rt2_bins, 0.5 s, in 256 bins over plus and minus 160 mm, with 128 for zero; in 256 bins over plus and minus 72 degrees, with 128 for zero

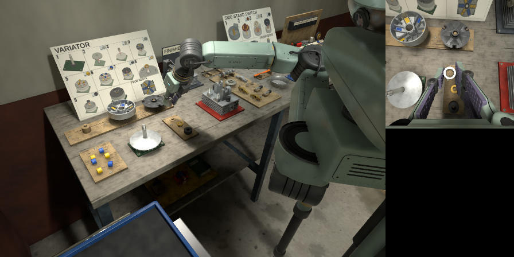R 625 -363 959, 39 -30 -87, -62 -78 0, 23. Base. Camera 405 413 1449, 13 -78 -62, -98 -18 2

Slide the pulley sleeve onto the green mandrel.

0 156 206 138 128 128 143 223 128 128 128
